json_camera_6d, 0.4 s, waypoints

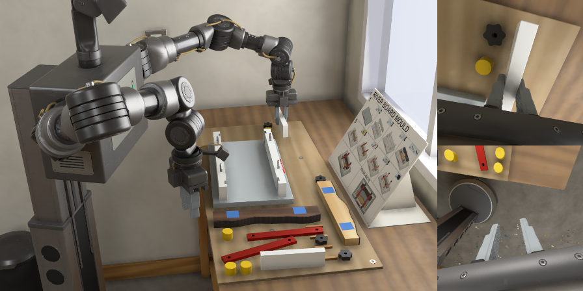R -66 149 1409, 3 89 45, 47 38 -80, 34. L 239 -94 2280, 4 89 45, 99 -8 7, 19. Base. Camera 1904, -4 -89 -45
{"right": {"position": [-0.066, 0.149, 1.409], "rotation": [0.882, -0.239, 0.406, 0.470, 0.383, -0.795], "gripper": 0.034}, "left": {"position": [0.239, -0.094, 2.280], "rotation": [-0.100, -0.448, 0.888, 0.994, -0.078, 0.072], "gripper": 0.019}, "base": [0.000, 0.000, 0.000]}

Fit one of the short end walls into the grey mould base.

{"right": {"position": [-0.067, 0.149, 1.408], "rotation": [0.882, -0.240, 0.406, 0.470, 0.383, -0.795], "gripper": 0.034}, "left": {"position": [0.238, -0.110, 2.271], "rotation": [-0.101, -0.448, 0.888, 0.994, -0.077, 0.074], "gripper": 0.000}, "base": [0.000, 0.000, 0.000]}
